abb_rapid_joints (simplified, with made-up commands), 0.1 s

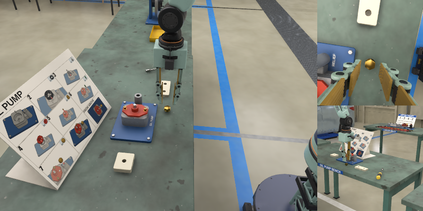R joints 8 44 111 0 25 -99, 749 -100 76, 0 0 -100, -100 -2 0, 44. Torso joints 153. Camera 714 712 691, 7 -77 -63, -99 -10 2
MoveAbsJ [7.9,43.8,110.7,0.0,25.4,-98.9], v10, fine, tool0;
g_MoveTo 43.8;
Set_torso [152.6];

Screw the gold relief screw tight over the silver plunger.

MoveAbsJ [7.9,44.2,110.6,0.0,25.1,-98.8], v20, fine, tool0;
